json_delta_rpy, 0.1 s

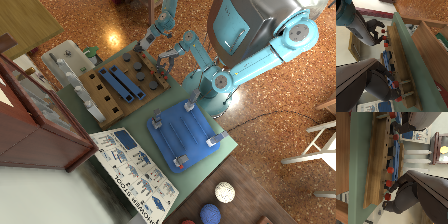R 511 -222 824, 48 -52 -71, 74 68 0, 16, tips 15 25 124, 15 69 125, 6 44 74. L 441 -17 825, 43 56 -71, -80 61 0, 16, tips 15 -25 125, 15 -69 125, 6 -43 74. Base. Camera 691 453 1732, -19 -26 -95, -91 41 7

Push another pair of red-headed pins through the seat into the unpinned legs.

{}
